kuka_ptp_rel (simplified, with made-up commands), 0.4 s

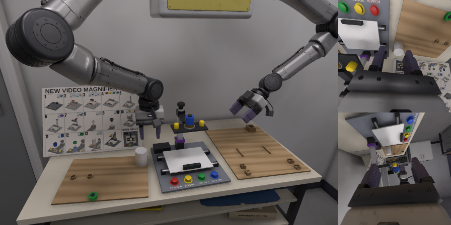R joints -27 64 -69 119 22 -9 -35, -35 -195 231, -4 71 -70, -100 -4 2, 76. L joints -55 35 -41 124 -20 -65 51, -64 186 207, 1 0 -100, 13 99 0, 46. Torso joints 650. Base. Camera -713 288 584, 88 -24 -41, -25 -97 1

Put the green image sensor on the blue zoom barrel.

L: PTP_REL {A1 -0.43, A2 8.18, A3 3.70, A4 -10.40, A5 4.38, A6 15.08, A7 1.62}
